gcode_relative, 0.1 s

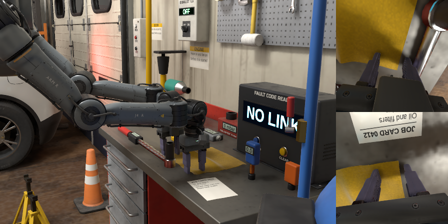R 624 -166 18, 3 1 -100, -99 -13 -3, 47. L 596 22 17, 2 0 -100, -99 -16 -2, 47. Base. Camera 180 -1297 493, 29 93 -22, 96 -29 0

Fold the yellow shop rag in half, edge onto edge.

T1 G91 G1 X0.0 Y0.4 Z-1.6
T2 G91 G1 X-0.4 Y0.1 Z-1.7
